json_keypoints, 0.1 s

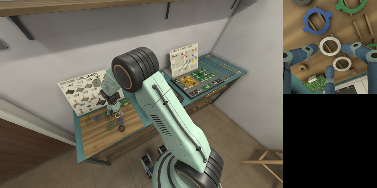R 453 180 63, 0 0 -100, 86 50 0, 48, tips 0 -32 147, 28 16 146, -28 16 147. Base. Camera 42 175 739, 56 -29 -77, -46 -89 0
{"arm": {"points": [452.9, 179.8, 182.7, 423.2, 163.1, 62.7, 481.9, 197.4, 62.7], "thumb": [0.0, -31.6, 146.9], "index": [27.8, 15.8, 146.5], "middle": [-28.0, 16.3, 146.7]}, "base": [0.0, 0.0, 0.000]}

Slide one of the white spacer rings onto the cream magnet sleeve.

{"arm": {"points": [452.9, 179.8, 168.2, 423.4, 162.9, 48.2, 481.7, 197.6, 48.2], "thumb": [0.0, -32.0, 146.9], "index": [27.5, 15.6, 146.4], "middle": [-27.8, 15.9, 146.5]}}
